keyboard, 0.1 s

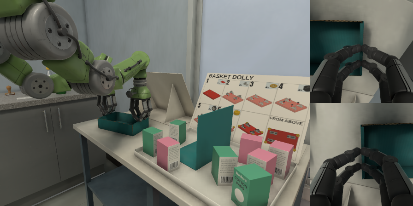R -67 251 782, 0 100 -1, -87 0 49, 0, tips 18 -8 146, 18 5 146, -18 5 146, -18 -8 146. L -251 251 886, 0 100 0, -87 0 49, 0, tips 19 6 146, 18 -7 146, -18 -6 146, -18 7 146. Base. Camera 320, 0 23 97, 100 1 0

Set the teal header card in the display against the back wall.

R> r8 z9 thumb 0 -9 1 index 0 10 2 middle 0 10 2 ring 0 -10 1 L> r8 z37 thumb 0 22 5 index 0 -26 6 middle 0 -26 6 ring 0 27 6
